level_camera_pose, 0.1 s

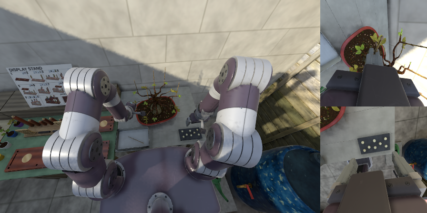R 224 680 327, 3 99 13, 99 -5 14, 94. L -177 662 430, 5 74 68, 30 -66 69, 3. Base. Camera 890, 0 83 55, 100 0 0
R556670332503599513599495514094 L456666358505574568530434569003 B500500500

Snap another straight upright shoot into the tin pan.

R556670331503599513599495513094 L457671351505580560533442575000 B499500500
